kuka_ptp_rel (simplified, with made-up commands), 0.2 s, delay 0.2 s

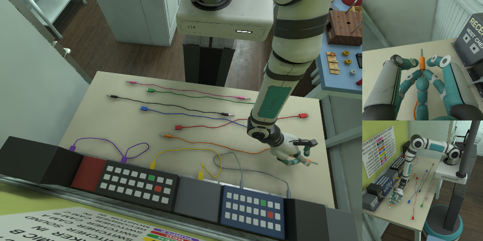R joints -31 65 103 -57 -48 156, 491 437 64, 14 80 -58, 49 -57 -66, 23, tips 0 -28 146, 27 -9 147, 6 6 144, 12 -17 93, -8 -3 143. Torso joints 856. Base. Camera 707 59 735, -39 -15 -91, -22 97 -7

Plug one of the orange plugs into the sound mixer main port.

PTP_REL {A1 0.18, A2 -2.03, A3 5.05, A4 9.95, A5 -1.67, A6 -3.15}
GRIP(8.0)
